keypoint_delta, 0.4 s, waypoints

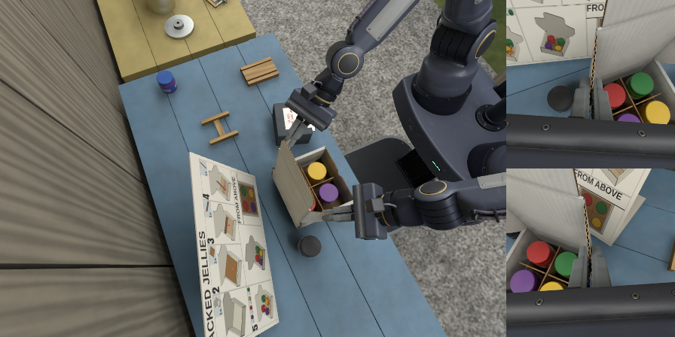R 86 655 302, -47 71 -54, -76 0 66, 3. L 168 656 111, -71 70 4, 5 0 100, 2. Base. Camera 861, -1 94 33, 100 1 0

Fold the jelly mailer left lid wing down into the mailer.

R526501468465501532471501548 L495501540499501453515501446 B500500500
